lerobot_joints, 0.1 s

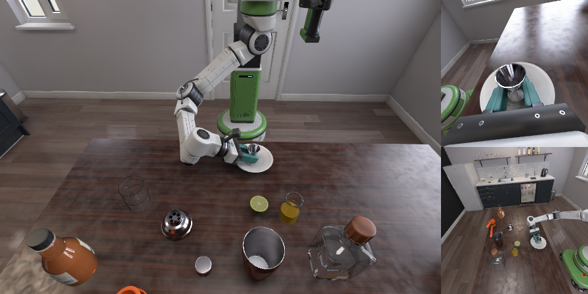R joints 69 58 -88 82 -61 89 -92, 754 -16 952, -21 85 -49, 97 24 0, 33. Torso joints 430. Camera 1322 -110 1549, -71 -3 -70, -4 100 -1
{"j1.pos": 68.8, "j2.pos": 58.5, "j3.pos": -87.9, "j4.pos": 82.4, "j5.pos": -60.7, "j6.pos": 89.0, "j7.pos": -91.8, "grip.pos": 35, "t1.pos": 429.5}

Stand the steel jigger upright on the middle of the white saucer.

{"j1.pos": 68.9, "j2.pos": 58.7, "j3.pos": -87.9, "j4.pos": 82.8, "j5.pos": -61.2, "j6.pos": 88.8, "j7.pos": -91.6, "grip.pos": 57, "t1.pos": 429.5}
